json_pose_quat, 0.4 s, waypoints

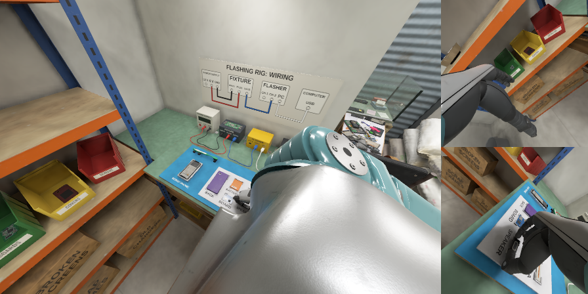R 139 -367 17, 0 0 -100, 100 1 0, 19, tips 17 24 107, 17 70 107, 6 45 63. L 455 150 250, 0 0 -100, -100 0 0, 96, tips 15 12 123, 21 -106 124, 4 -106 125. Base. Head -59 43. Camera 87 -71 644, 37 -62 -69, -86 -52 0
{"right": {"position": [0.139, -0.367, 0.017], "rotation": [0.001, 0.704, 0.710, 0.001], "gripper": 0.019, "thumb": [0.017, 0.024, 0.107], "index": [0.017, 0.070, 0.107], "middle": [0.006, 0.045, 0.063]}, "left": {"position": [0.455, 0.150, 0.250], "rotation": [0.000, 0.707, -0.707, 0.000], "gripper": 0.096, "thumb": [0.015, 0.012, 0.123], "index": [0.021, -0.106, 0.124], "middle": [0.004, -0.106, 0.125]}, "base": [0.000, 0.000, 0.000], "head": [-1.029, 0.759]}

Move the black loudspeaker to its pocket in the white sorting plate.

{"right": {"gripper": 0.022, "thumb": [0.017, 0.021, 0.107], "index": [0.017, 0.072, 0.108]}}
